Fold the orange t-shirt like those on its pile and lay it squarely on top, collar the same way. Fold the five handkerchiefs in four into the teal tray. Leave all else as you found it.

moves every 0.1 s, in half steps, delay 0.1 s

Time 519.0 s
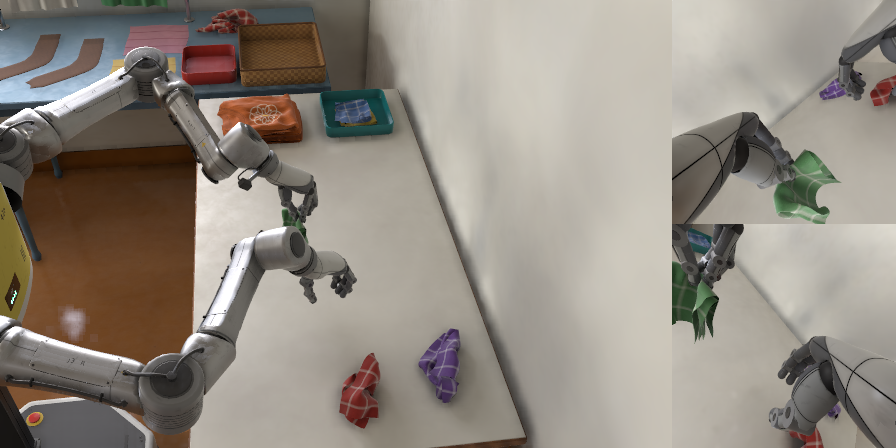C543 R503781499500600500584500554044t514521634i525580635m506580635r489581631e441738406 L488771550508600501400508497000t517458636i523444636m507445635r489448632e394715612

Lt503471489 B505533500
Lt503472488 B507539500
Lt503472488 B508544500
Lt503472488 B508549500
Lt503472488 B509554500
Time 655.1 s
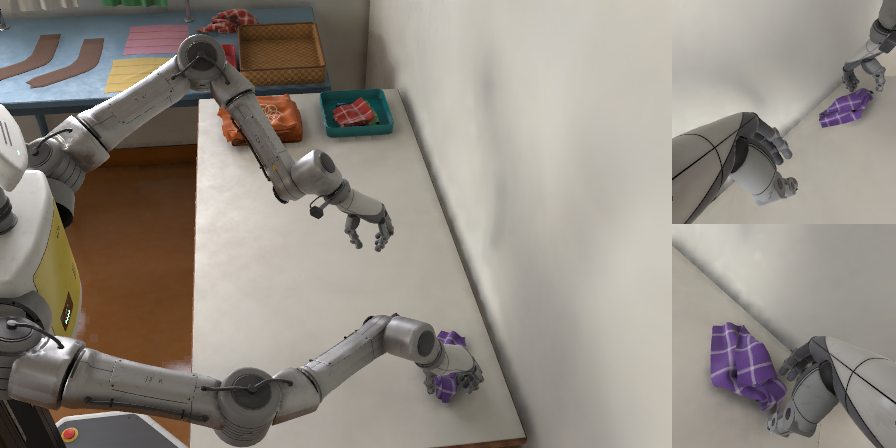C543 R569811460500600499596500527059t512514634i525588636m507588636r489589632e469749405 L528777532509600500400509504027t515471634i525428635m506428635r489427631e432689581

R496524500
R496518499
R496512499
R494506501
hold
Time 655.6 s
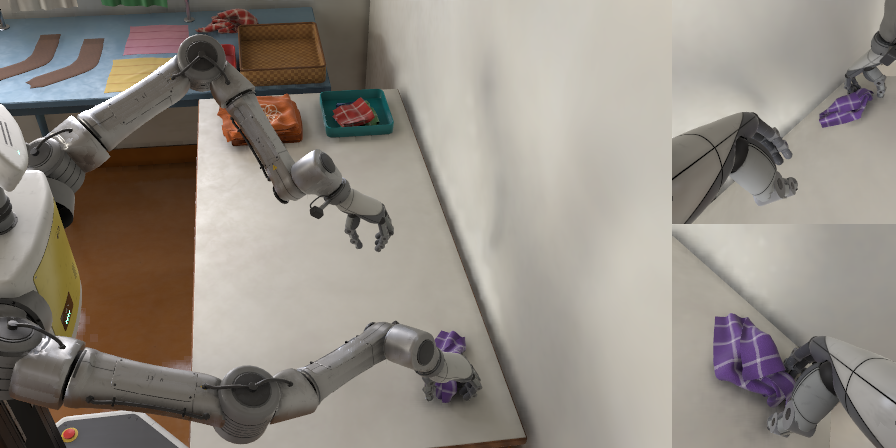C543 R569817460499600500596501527059t512514634i525588636m507588636r489589632e469751408 L528777532509600500400509504027t515471634i525428635m506428635r489427631e432689581

hold
hold
Rt501506500i500497500m500496500r500496500
Rt501507500i500495500m500495500r500495500
Rm500495500r500495500
Rt501505500i500495500m500494500r500495500
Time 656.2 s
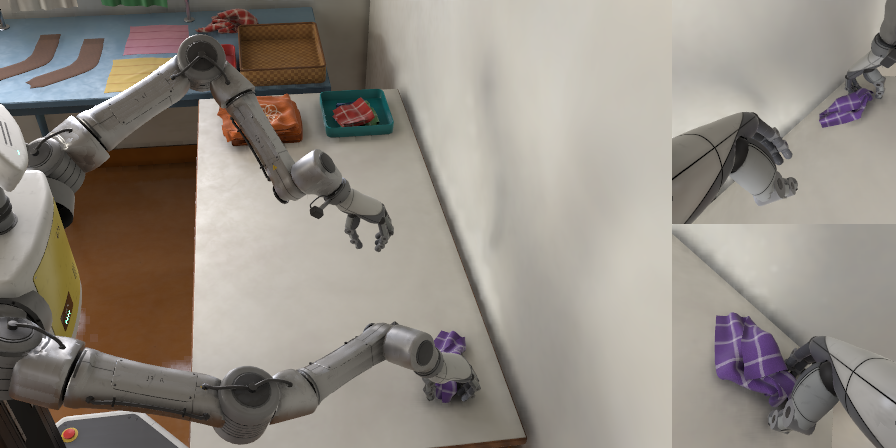C543 R569817460499600500596501527050t513519634i525585636m507584636r489585632e468752408 L528777532509600500400509504027t515471634i525428635m506428635r489427631e432689581

Rt501504500i500494500m500494500r500495500
Rt501504500i500494500m500494500r500494500
Rt501504500i500494500m500494500r500494500
Rt501504500i500494500m500494500r500494500
Rt501505500i500494500m500494500r500494500
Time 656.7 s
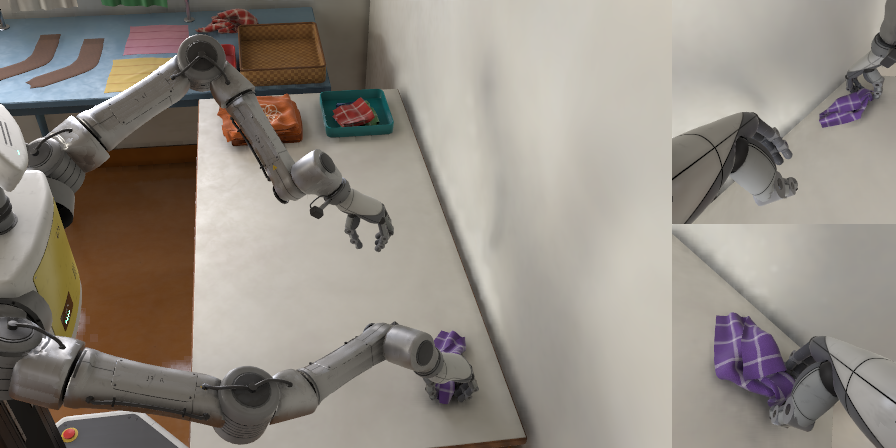C543 R569817460499600500596501527035t514525634i525576636m507575636r489577632e468752408 L528777532509600500400509504027t515471634i525428635m506428635r489427631e432689581

Rt501505500i500494500m500494500r500494500
Rt501505500i500494500m500494500r500494500
Rt501505500i500494500m500494500r500494500
Rt501505500i500493500m500494500r500494500
Rt501505500i500493500m500494500r500494500
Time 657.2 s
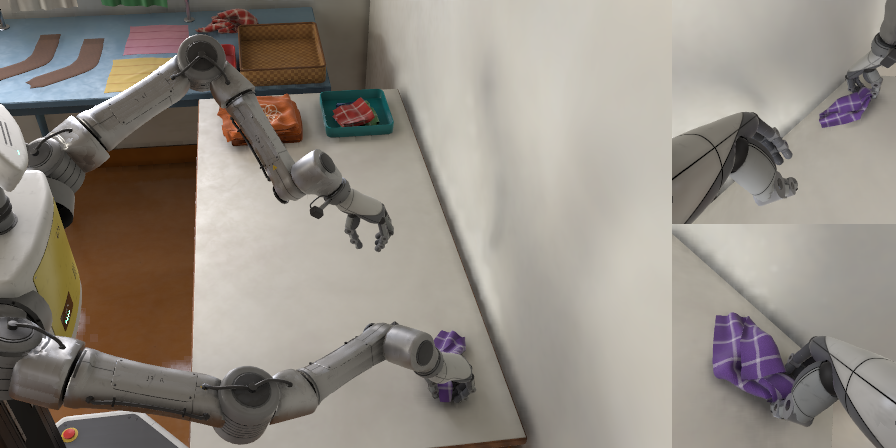C543 R569817460499600500596501527017t516533635i525566636m507565636r489566632e468752408 L528777532509600500400509504027t515471634i525428635m506428635r489427631e432689581

Rt501505500i500493500m500494500r500494500
Rt501505500i500493500m500494500r500494500
Rt501505500i500493499m500494499r500494500
Rt501505500i500492499m500494499r500494499
Rt501505500i500493499m500494500r500494499
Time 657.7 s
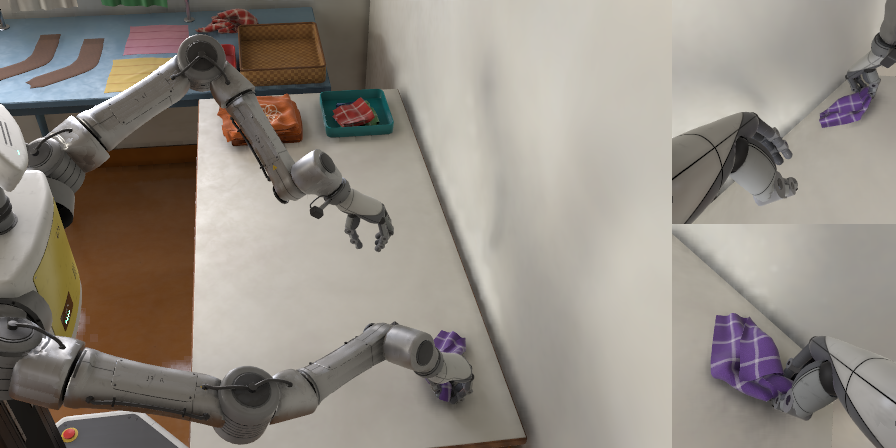C543 R569817460499600500596501527002t517539635i525557636m507557636r489558632e468752408 L528777532509600500400509504027t515471634i525428635m506428635r489427631e432689581

Rt501506500m500495500r500494500
Rt501505499i499497499m500498499
Rt502515496i498493498m499495498
Rt503524492i497489495m499492496
Rt504530488i496485493m499490495
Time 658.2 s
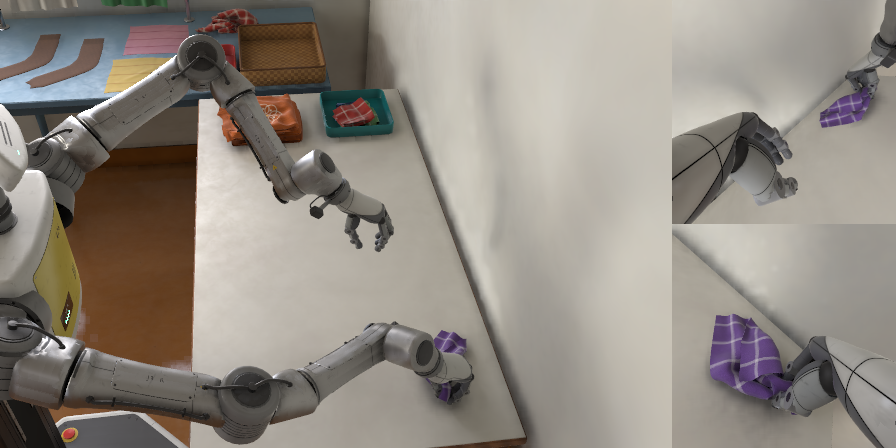C543 R569817460499600500596501527000t516539636i526554636m506554637r489551632e468752408 L528777532509600500400509504027t515471634i525428635m506428635r489427631e432689581

Rt504529489
Rt503528489i494486494
Rt503527489
Rt503527489
Rt503527489
Rt503527489
Rt503527489
Rt503527489
Rt503527489
Rt503527489
Rt503527489
Rt503527489
Rt503527489
Rt503527489
Rt503527489
Rt503527489
Rt503527489
Rt503527489
Rt503527489
R496492499t503527489 L496496500498498500500
R494478501502502500500t503527489e504486500 L490496503496496500500
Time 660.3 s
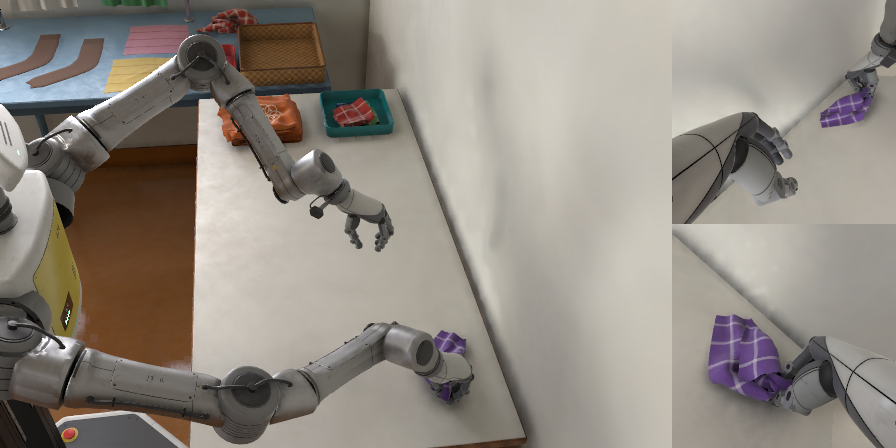C543 R569817460499600500596501527000t517541635i529552635m506554636r489551632e468752408 L528777532509600499400509504027t515471634i525428635m506428635r489427631e432689581

R490464503t503527489 L486494504494494501500
R489450505500502500500t503527489 L481492506492492499500
R485442508500502500500t503527489 L479492507490490499500
R483442508500502500500t503527489 L479492509488490501500
R483444508500502500500t503527489 L479494509488490503500
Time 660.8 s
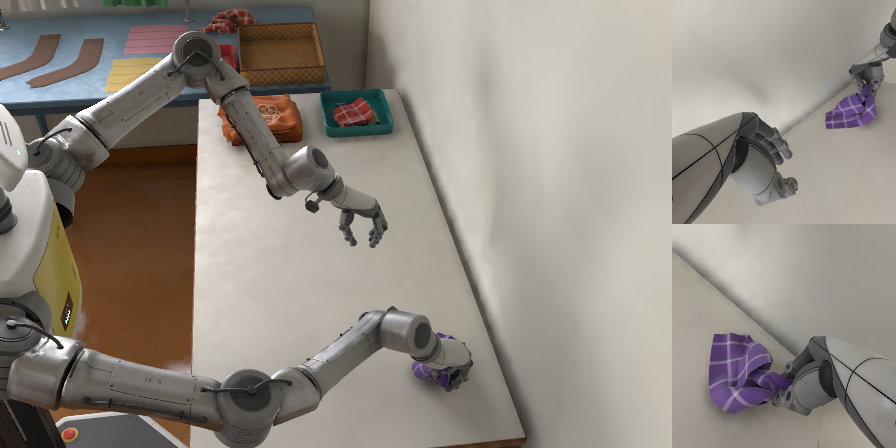C543 R566804462500600500597500525000t517541635i529552635m506554636r489551632e470746402 L523775534509599491400508495027t515471634i525428635m506428635r489427631e428690586

R483444510502504500500t503527489 L481494506490490501500
R481446512t503527489 L480494504490490501500
R481448512500502500500t503527489 L480494504490490501500
R479448513500502500500t503527489e506472499 L478494505488490501500
R476450515500504500500t503527489 L478494505488490501500
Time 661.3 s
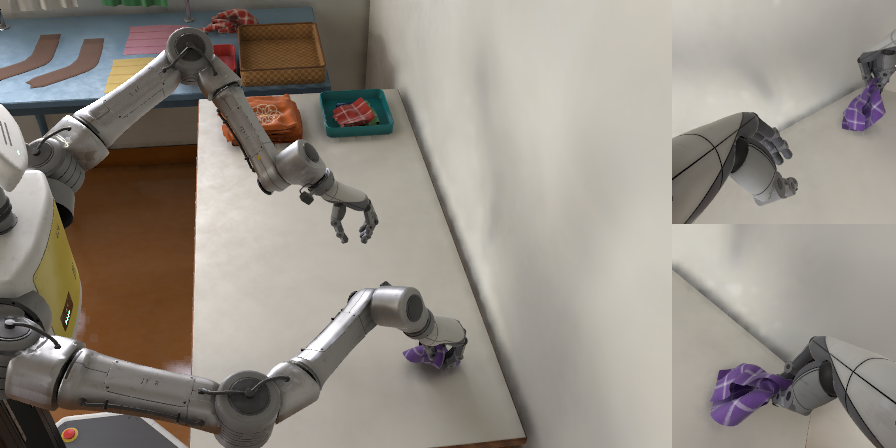C543 R562790466501600501597499522000t517541635i529552635m506554636r489551632e471739398 L519774535509598482401506485027t515471634i525428635m506428635r489427631e423691592

R474450515t503527489 L480494502490490501500
R472450520500502502500t503527489 L480494502490492501500
R472450520500502502500t503527489 L480494502490492499500
R470452520t503527489 L480494500490490497500e489506511
R470452520500502500500t503527489 L480496500488490497500
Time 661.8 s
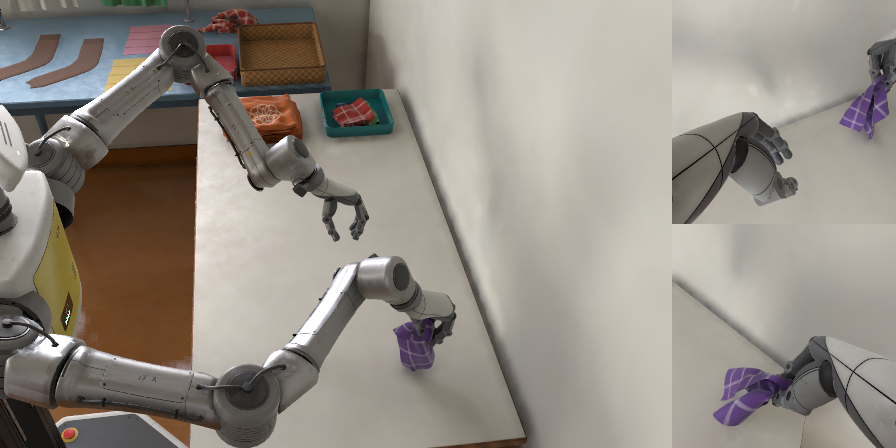C543 R554777471500600501598499520000t517541635i529552635m506554636r489551632e472733396 L514773536511596473403504475027t515471634i525428635m506428635r489427631e418692596

R470452520500504500500t503527489 L480496500488492497500
R468454520t503527489 L480496498490492497500
R468456520498502502500t503527489e504474514 L480494500489492495500
R468454520500504502500t503527489e504472514 L480494498487492496500
R468456520500504500500t503527489e504474514 L480496500488490497500
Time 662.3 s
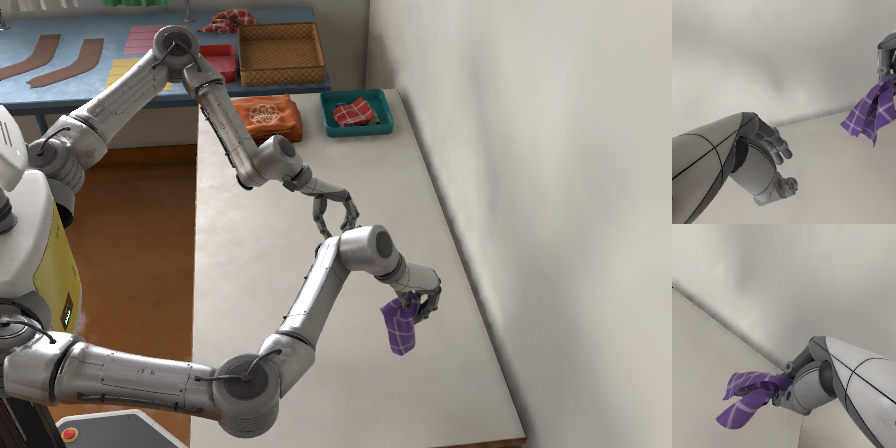C543 R547766476500600501599500517000t517541635i529552635m506554636r489551632e472728397 L509772536516592465405505468027t515471634i525428635m506428635r489427631e414695601

R466456520500504500500t503527489e502480514 L480496498490490497500
R466458520500504502500t503527489e502480518 L482496498489492495500
R466456522500504502500t503527489 L481496496489492495500
R464458522500506500500t503527489 L482496498490492497500
R464460521500506500500t503527489 L481496496488492497500
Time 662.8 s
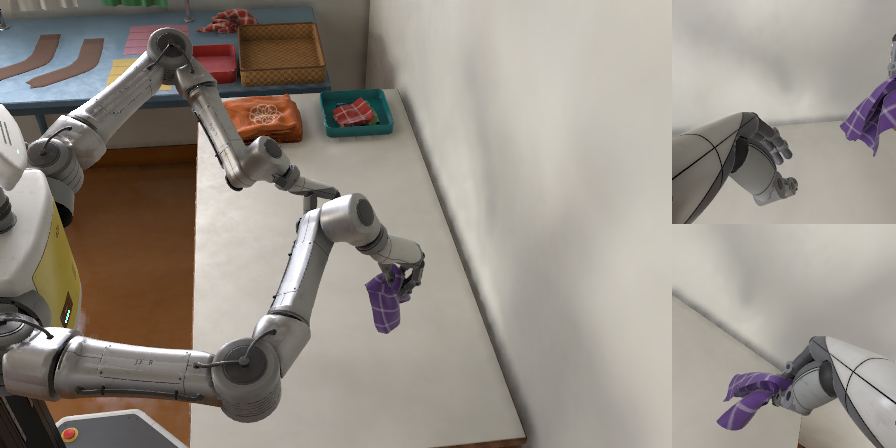C543 R538754483500600501599500512000t517541635i529552635m506554636r489551632e473721400 L504771536523587456409504458027t515471634i525428635m506428635r489427631e408700606

R464458521500504500500t503527489 L481496494487490496500
R464460521500504500500t503527489 L481496496489490495500
R462460521500506500500t503527489 L481496494490492497500
R462460521500506502500t503527489 L481496494488492497500
R460462521498504502500t503527489 L481496494487492496500
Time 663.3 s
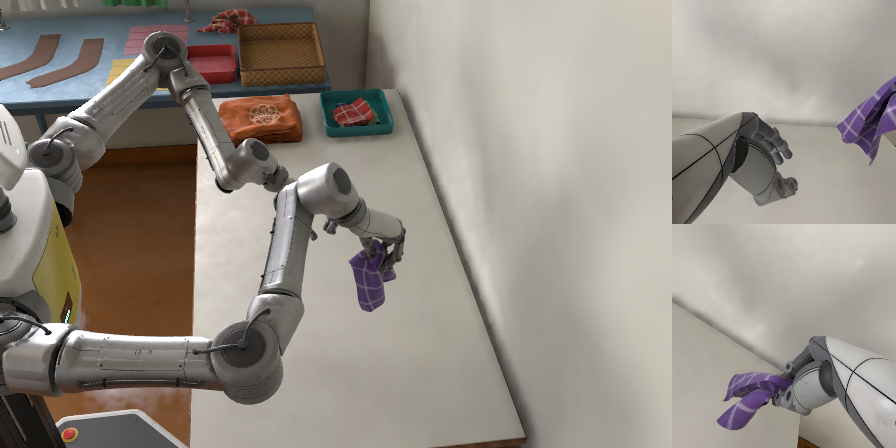C543 R529744489501600501600499507000t517541635i529552635m506554636r489551632e473716404 L500770535530581450413502451027t515471634i525428635m506428635r489427631e405704609

R464466521498504500500t503527489 L483498494490492497500
R472472516500504500500t503527489 L487498494492494497500
R479480509t503527489 L491498495496496499500
Rt503527489
Rt503527489 L498498496
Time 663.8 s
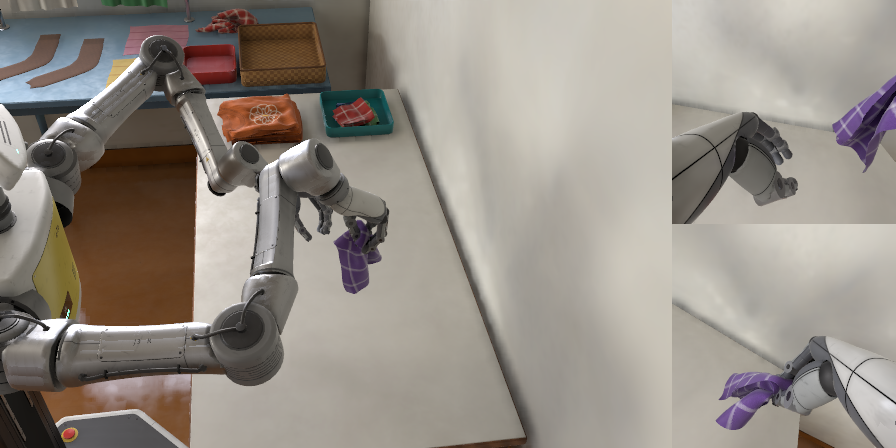C543 R522737494500600501600500505000t517541635i529552635m506554636r489551632e473712408 L497770534535577446416500446027t515471634i525428635m506428635r489427631e402707611

Rt503527489 L498498496
R498498498t503527489
Rt503527489
Rt503527489
Rt503527489
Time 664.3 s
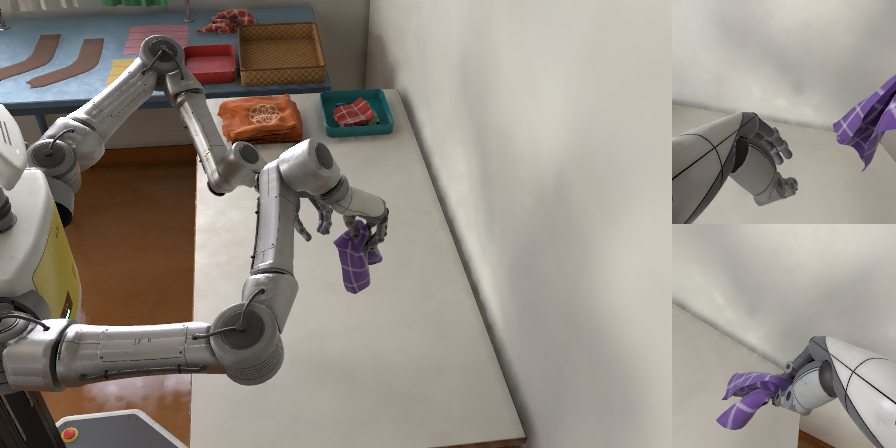C543 R522737494500600500600500505000t517541635i529552635m506554636r489551632e473711409 L497770534534577446416500446027t515471634i525428635m506428635r489427631e402707611

Rt503527489
Rt503527489
Rt503527489
Rt503527489
Rt503527489
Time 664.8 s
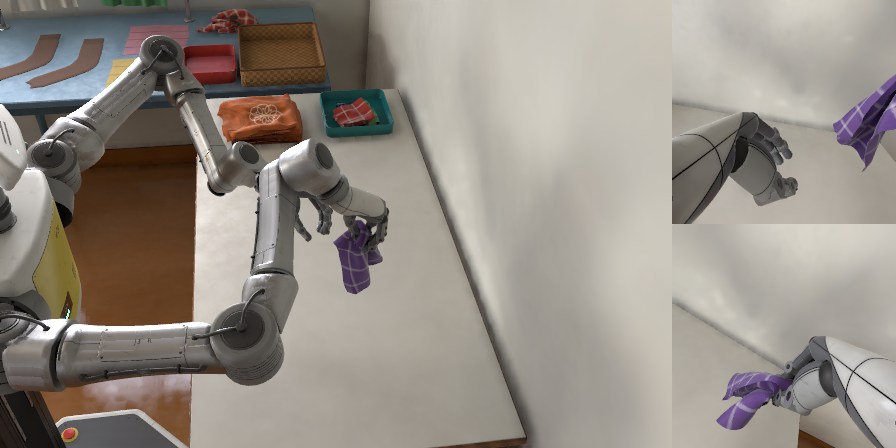C543 R522737494500600501600500505000t517541635i529552635m506554636r489551632e473711409 L497770534534577446416500446027t515471634i525428635m506428635r489427631e402707611

Rt503527489
Rt503527489
Rt503527489
Rt503527489
Rt503527489
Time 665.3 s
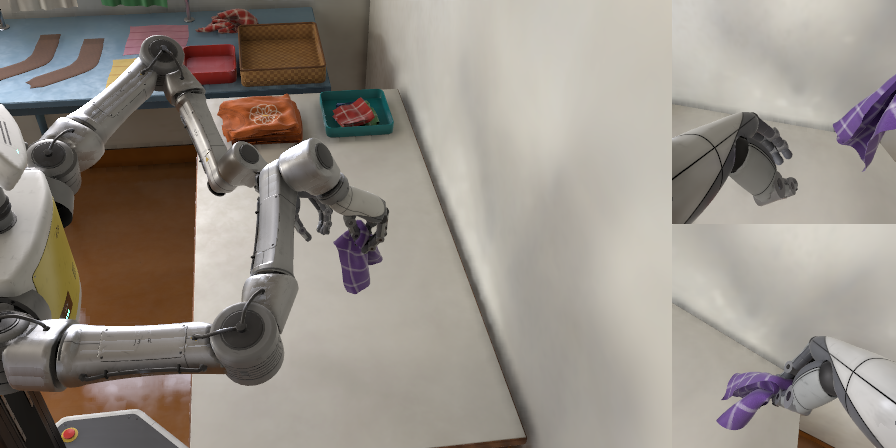C543 R522737494500600500600500505000t517541635i529552635m506554636r489551632e473712409 L497770534534577446416500446027t515471634i525428635m506428635r489427631e402707611

Rt503527489 L498498496498498498500r500502500
Rt503527489 L497496494496496497500t500495499i499503499m500501500
Rt503527489 L499492494493492493500t500499500i500501500m500500501r500500501
Rt503527489 L499490490491488491500t500497500i500502500m500501500r500500501
Rt503527489 L501490488491486489500t501490498i500505499m500503499
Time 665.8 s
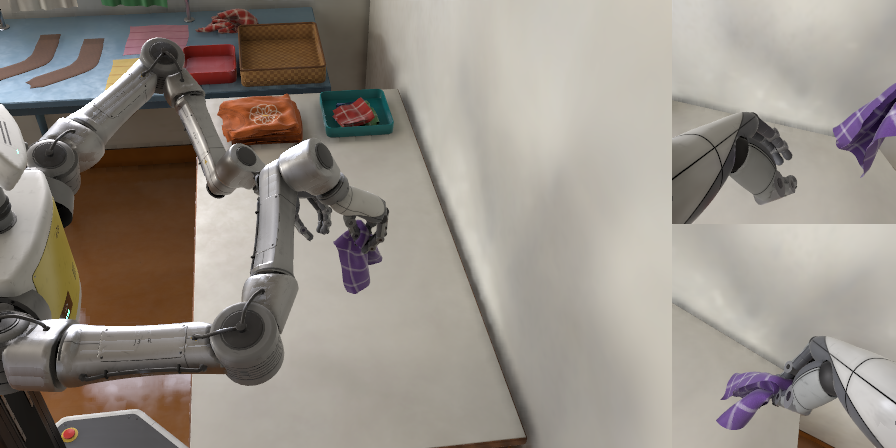C543 R522737494500600501600500505000t517541635i529552635m506554636r489551632e473712409 L498768533541572444419501441024t515469634i525430635m506428636r489428632e402710611

Rt503527489 L502490486490486487500t500500501i500500501m500501499r500501499
Rt503527489 L502492486488486487500i500498500e512548497
Rt503527489e498494502 L502492486489486489500m500499501e512558501
Rt503527489 L502492484489486489500i500499500e514562496
Rt503527489 L504492483488486487500e515564492
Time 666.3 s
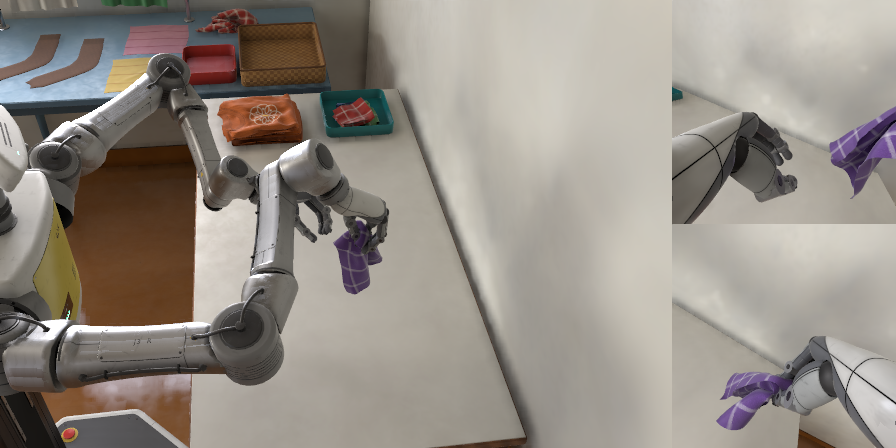C543 R522737494500600500600500505000t517541635i529552635m506554636r489551632e473711408 L499766530554563444427502432023t515469635i525429635m506429635r489429631e404719611

Rt503527489 L506494481488486487500e519564488
Rt503527489 L508494481488486487500e518566486
Rt503527489 L508494481489486489500e518572482
Rt503527489 L506494481489486489500e517574478
Rt503527489 L506496479488486487500e519574473
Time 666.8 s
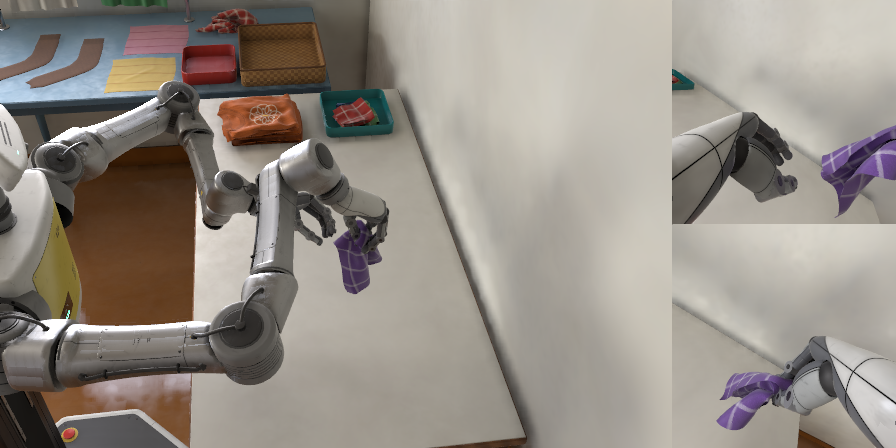C543 R522737494500600501600500505000t517541635i529552635m506554636r489551632e473710408 L502764525568549446438501422024t515469635i525429636m506429636r489429631e408740607

Rt503527489 L507496479488486487500e518578468
Rt503527489 L509496479490486487500e518580464
Rt503527489 L509496479492484485500e519580457
Rt503527489 L511496476492484485500e520580451
Rt503527489 L513496474492486485500e517578445
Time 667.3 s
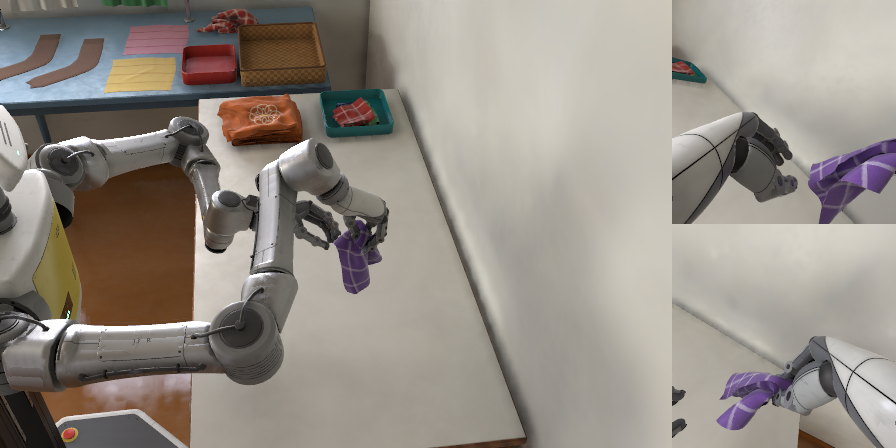C543 R522737494500600500600500505000t517541635i529552635m506554636r489551632e473711408 L505763521580537452448500415024t515469635i525430636m506429636r489429631e412756600

Rt503527489 L513498472492486485500e517578438
Rt503527489 L515498472492484485500e514574436
Rt503527489 L515500474494486487500e514564436
Rt503527489 L511500478495488489500e510550448
Rt503527489 L508500485497492490500e506534463
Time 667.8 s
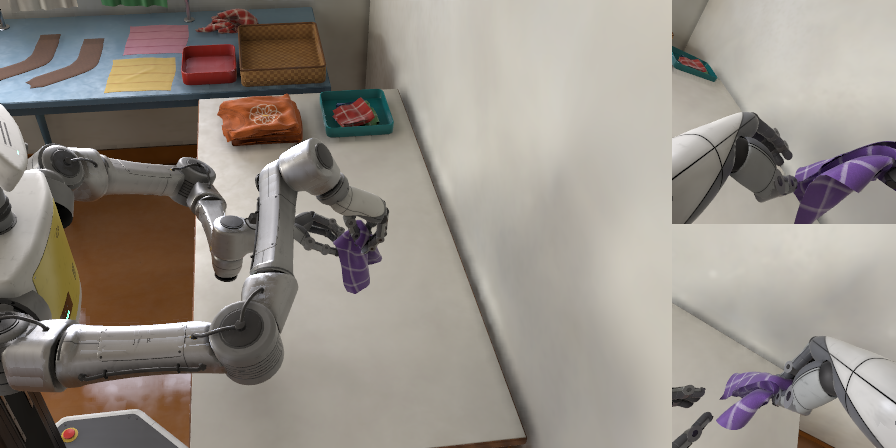C543 R522737494500600501600500505000t517541635i529552635m506554636r489551632e473711408 L510762515590523462461500408024t515469635i525430636m506429636r489429631e416778582

Rt503527489
Rt503527489
Rt503527489 L498498498
Rt503527489
Rt503527489
Rt503527489
Rt503527489 L500498496e501506492
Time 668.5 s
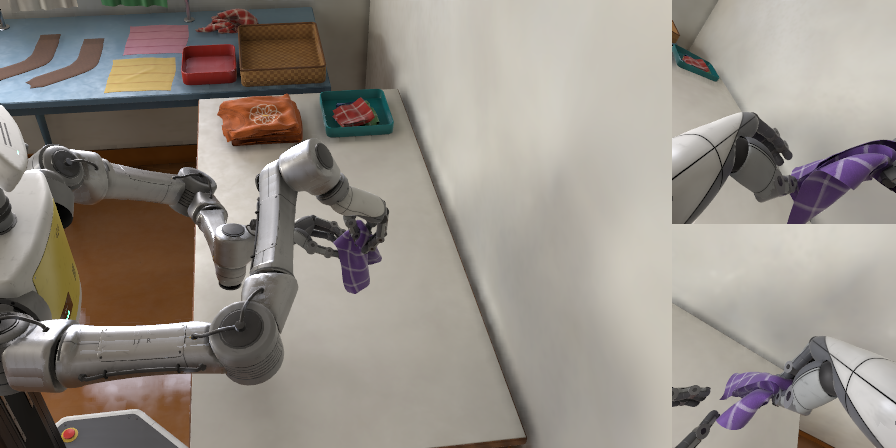C543 R522737494500600501600500505000t517541635i529552635m506554636r489551632e473710408 L511762514591520463462500408024t515469635i525430636m506429636r489429631e417780580

Rt503527489 L503498492e500514484
Rt503527489 L509500489e501518478
Rt503527489 L510500487498500500500e505518475
Rt503527489 L513500488e505516475
Rt503527489 L513500490500500502500e503514477
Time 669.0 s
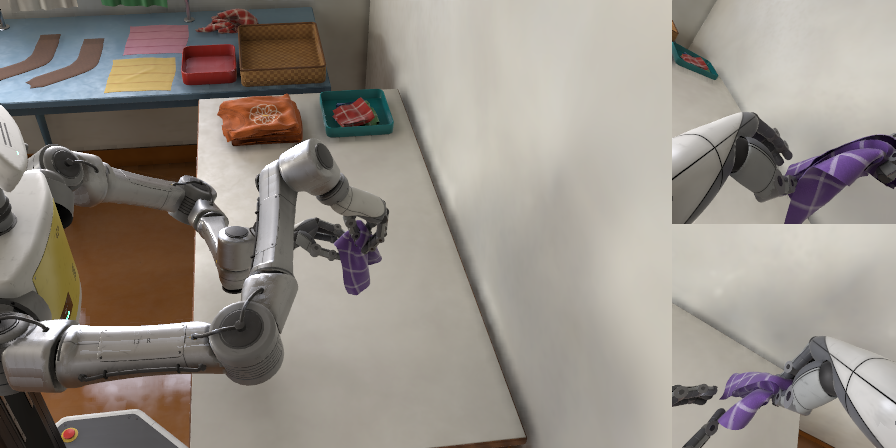C543 R522737494500600501600500505000t517541635i529552635m506554636r489551632e473711408 L514762511590520463462500408024t515469635i525430636m506429636r489429631e417784574

Rt503527489 L513500494e502512480
Rt503527489 L514500496e502514482
Rt503527489 L516498498e500512484
Rt503527489 L516498498e500512482
Rt503527489 L512498501e500512484
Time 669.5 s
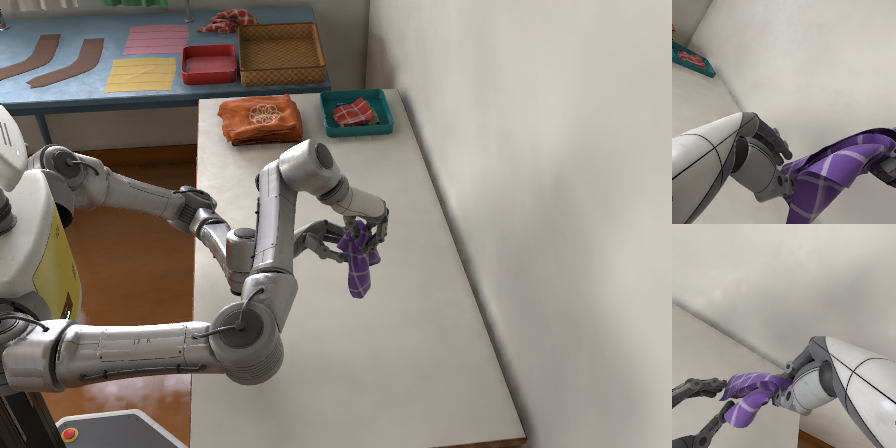C543 R522737494500600501600500505000t517541635i529552635m506554636r489551632e473710408 L518763511590521463462500408024t515469635i525430636m506429636r489429631e417787570

Rt503527489 L508500499e498514484
Rt503527489 L504498500
Rt503527489
Rt503527489
Rt503527489 L498498498
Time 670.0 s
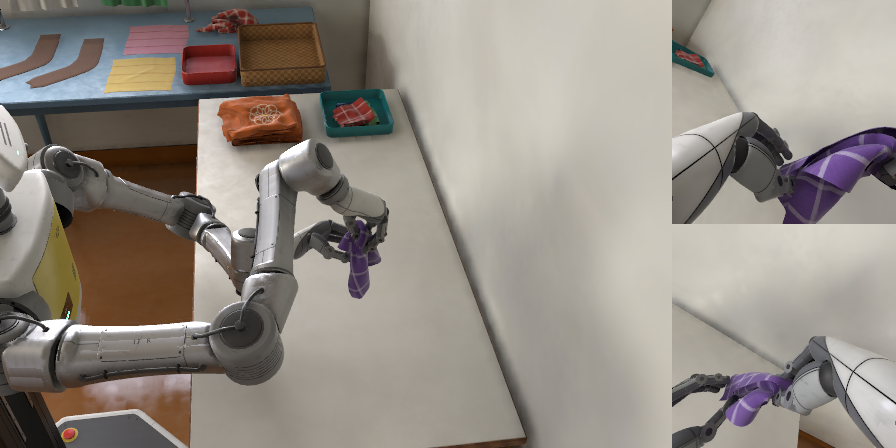C543 R522737494500600501600500505000t517541635i529552635m506554636r489551632e473710408 L520763511590521463462500408024t515469635i525430636m506429636r489429631e417789567

Rt503527489 Lt500497500i500501500m500501500
Rt503527489 L500498498t501494500i500505500m500505500r500503500
Rt503527489 L502498500t501493500m500506500r500504500e497510488
Rt503527489 Lt501494500i500506500m500506500e494518483
Rt503527489 L500498500t501494500i500506500m500506500r500504500e494516483
Rt503527489 Lt501494500i500506500m500506500r500504500e497510488
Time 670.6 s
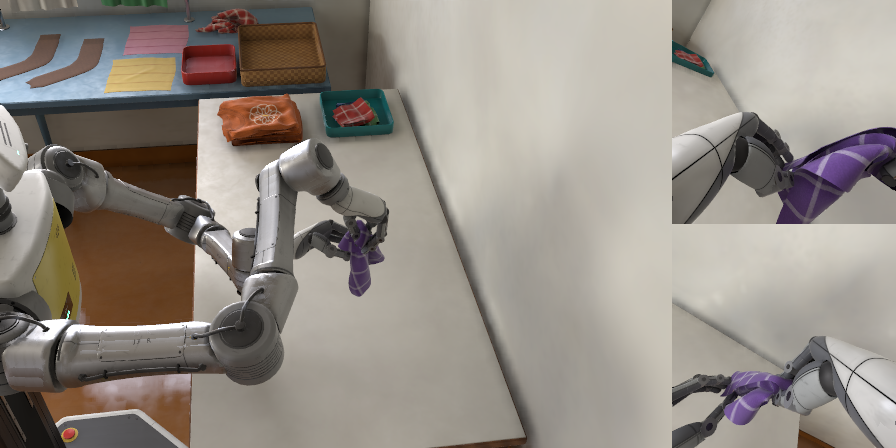C543 R522737494500600501600500505000t517541635i529552635m506554636r489551632e473711408 L521763511590521463462500408010t516462635i525435636m506435636r489433631e416792565

Rt503527489 Lt501495500i500506500m500506500r500504500
Rt503527489 Lt501495500i500506500m500506500r500504500
Rt503527489 Lt501495500i500506500m500506500r500504500
Rt503527489 Lt501494500i500507499m500506500r500504500
Rt503527489 Lt501494499i499504499m500502499r500505500
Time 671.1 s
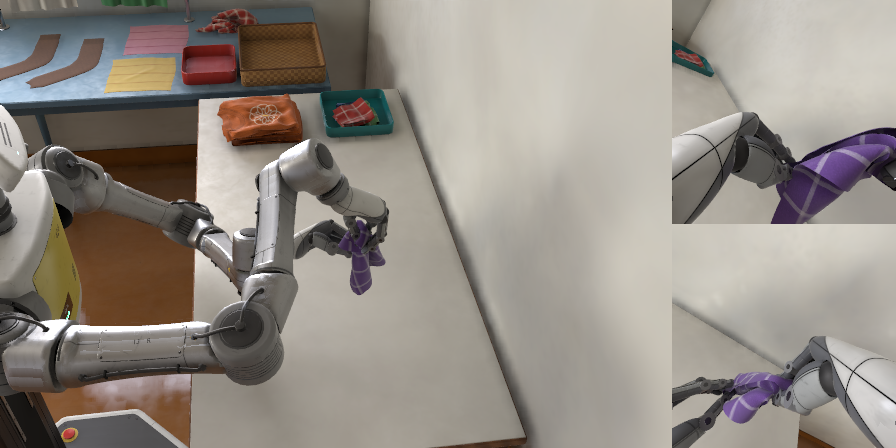C543 R522737494500600501600500505000t517541635i529552635m506554636r489551632e473710408 L521763511590521463462500408000t517456635i525442637m507443636r489438631e416793564

Rt503527489 Lt502485495i498510497m500505497r500507500
Rt503527489 Lt503476491i496514495m499508496r500508500
Rt503527489 Lt504471488i496516493m499510495
Rt503527489 Lt503472489
Rt503527489 Lt503472489
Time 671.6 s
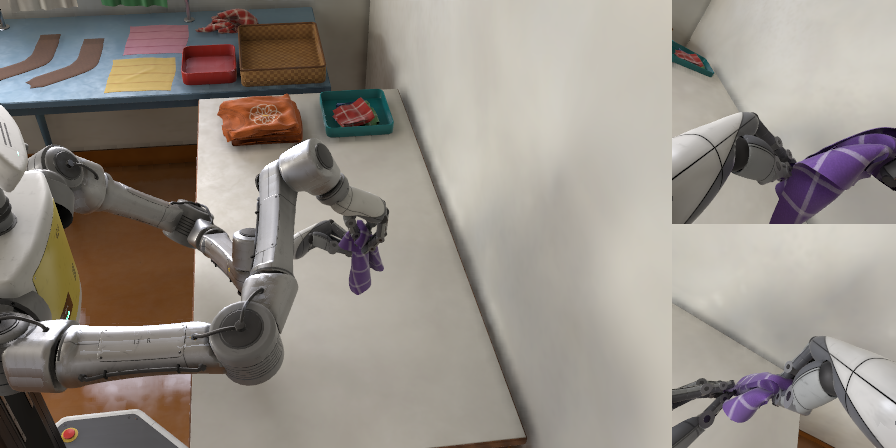C543 R522737494500600501600500505000t517541635i529552635m506554636r489551632e473710408 L521763511590521463462500408000t518455636i526444636m506446636r489448631e416793564

Rt503527489 Lt503473489
Rt503527489 Lt503474489
Rt503527489 Lt503474489
Rt503527489 Lt503474489
Rt503527489 Lt503474489
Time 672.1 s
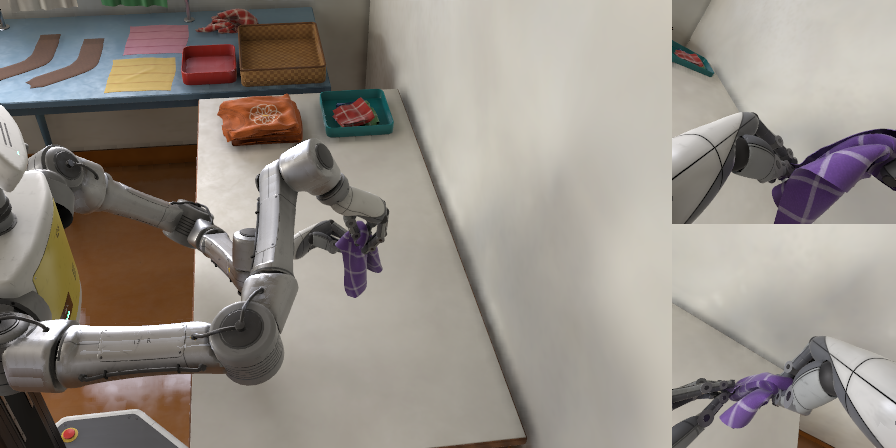C543 R522737494500600501600500505000t517541635i529552635m506554636r489551632e473711408 L521763511590521463462500408000t518453635i528444636m506445636r489449631e416793564

Rt503527489 Lt503474489
Rt503527489 Lt503474489
Rt503527489 Lt503474489
Rt503527489 Lt503474489
Rt503527489 Lt503474489
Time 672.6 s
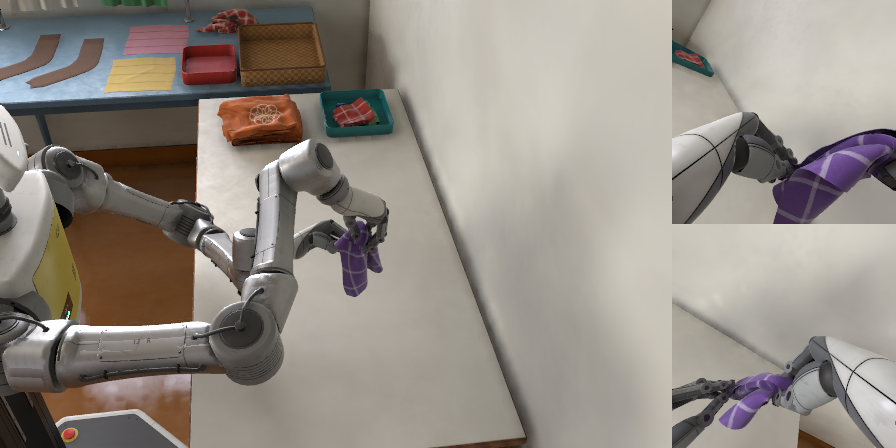C543 R522737494500600501600500505000t517541635i529552635m506554636r489551632e473710408 L521763511590521463462500408000t518453635i528444636m506445636r489449631e416793564

Rt503527489 Lt503474489
Rt503527489 Lt503474489
Rt503527489 Lt503474489
Rt503527489 Lt503474489
Rt503527489 Lt503474489
Rt503527489 Lt503474489
Rt503527489 Lt503474489
Rt503527489 Lt503474489
Rt503527489 Lt503474489
Rt503527489 Lt503474489
Rt503527489 Lt503474489
Rt503527489 Lt503474489
Rt503527489 Lt503474489
Rt503527489 Lt503474489
Rt503527489 Lt503474489
Rt503527489 Lt503474489
Rt503527489 Lt503474489
Rt503527489 Lt503474489
Rt503527489 Lt503474489
Rt503527489 Lt503474489
Rt503527489 Lt503474489
Rt503527489 Lt503474489
Rt503527489 Lt503474489
Rt503527489 Lt503474489
Rt503527489 Lt503474489
Rt503527489 Lt503474489
Rt503527489 L498496500t503474489
R495500495504504500500t503527489 L499492504502502504500t503474489
R495504491506506499500t503527489 L499488510505504507500t503474489
R494508487510506499500t503527489 L500484516508504513500t503474489
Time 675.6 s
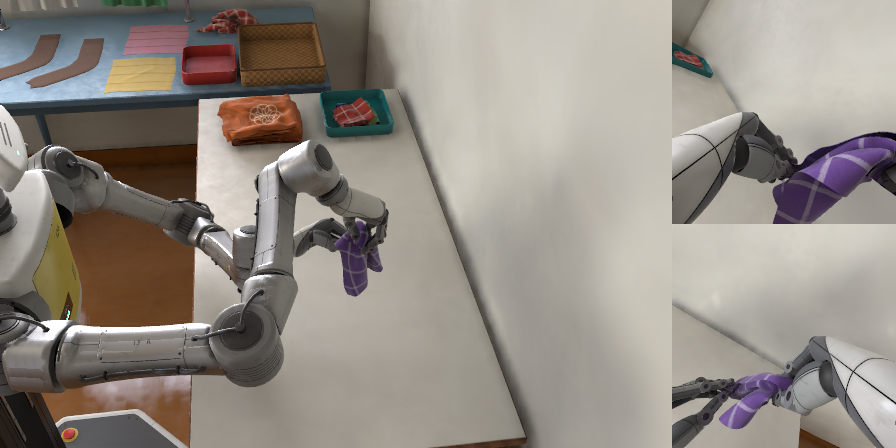C543 R522737493500600502600500503000t517541635i529552635m506554636r489551632e473711408 L521762512589524462461500408000t518453635i528444636m506445636r489449631e416792565

R492510485514508498500t503527489 L501480522510506519500t503474489
R492512485514510498500t503527489 L499478522511506521500t503474489
R492514487514508498500t503527489 L498478520511506521500t503474489
R490514487514508500500t503527489 L498478518510508519500t503475489e520458528
R490512485514510500500t503527489 L500476518510508519500t503475489
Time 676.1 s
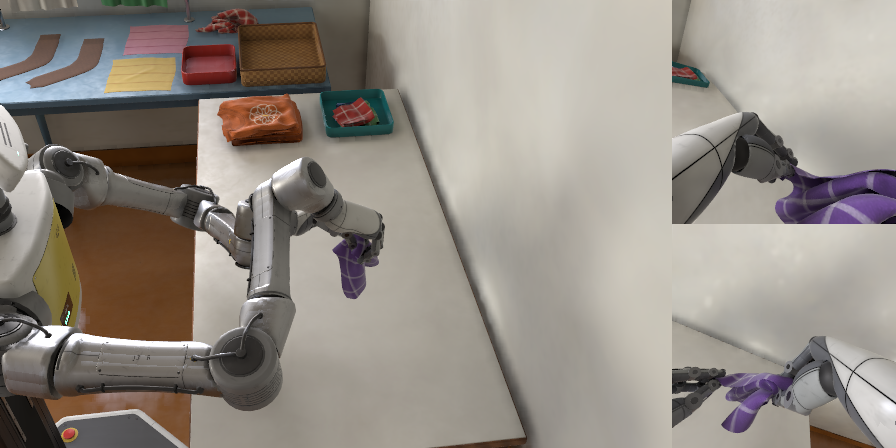C543 R520741490503599514600498495000t517541635i529552635m506554636r489551632e473717401 L521758518582542460456501410000t518452635i528444636m506445636r489449631e420785570

R492512487514510498500t503527489 L500478516513508521500t503475489
R493514489514510498500t503527489 L500476516513506521500t503475489
R491512491514510498500t503527489 L500476514511506521500t503475489
R491512491514508500500t503527489 L499478510511508521500t503475489
R491512491514508500500t503527489 L499478508512508519500t503475489
